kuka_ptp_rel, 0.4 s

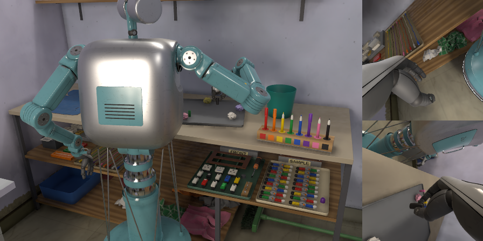R joints -8 56 22 122 103 -85 -103, 357 -319 904, 46 20 -87, -39 92 0, 3, tips 16 34 124, 16 59 125, 7 45 63. L joints -45 24 -1 104 10 -27 15, 111 323 564, -26 0 -97, -97 0 26, 46, tips 15 -16 124, 21 -77 125, 4 -77 125. Torso joints 270. Base. Camera -1258 -467 1456, 91 19 -38, 19 -98 -4

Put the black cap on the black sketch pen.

R: PTP_REL {A1 -11.05, A2 -6.47, A3 21.52, A4 -2.46, A5 0.33, A6 -5.03, A7 1.59}
R: GRIP(0.0)
